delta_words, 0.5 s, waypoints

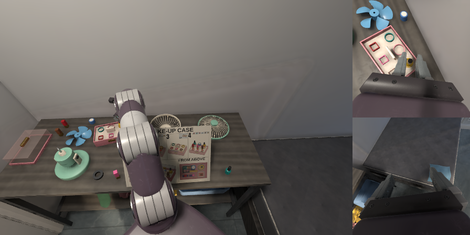R 498 542 -161, 68 64 35, 47 -1 -88, 94. L -352 683 661, -58 74 33, 49 0 87, 27. Base. Head 42 46. Camera 805, 0 72 69, 100 0 0

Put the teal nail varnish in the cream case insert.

R right 1 near 1 tipaway 0 L right 140 up 105 near 66 tipnear 1 cw 18 tipright 1 open 6
